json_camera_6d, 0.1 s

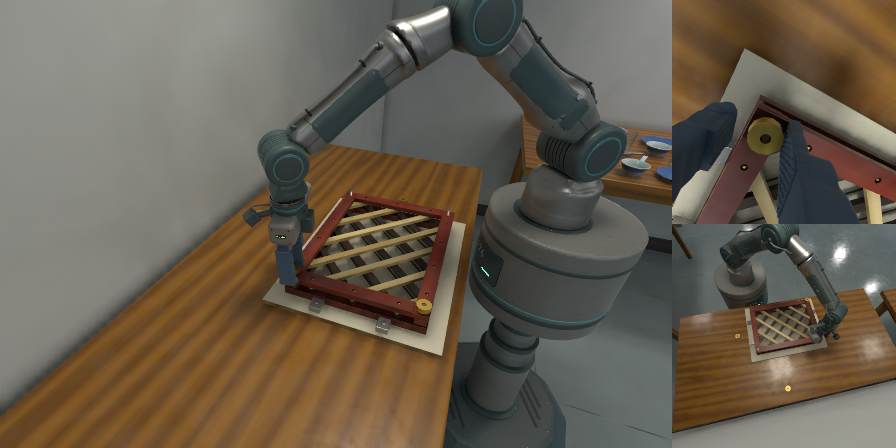R -86 81 775, 1 77 63, 16 -63 76, 41. Base. Camera 576, 2 -83 -56
{"arm": {"position": [-0.086, 0.081, 0.775], "rotation": [-0.987, -0.093, 0.128, 0.158, -0.627, 0.763], "gripper": 0.041}, "base": [0.000, 0.000, 0.000]}

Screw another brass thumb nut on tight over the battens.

{"arm": {"position": [-0.086, 0.082, 0.773], "rotation": [-0.984, -0.109, 0.138, 0.176, -0.626, 0.760], "gripper": 0.017}, "base": [0.000, 0.000, 0.000]}
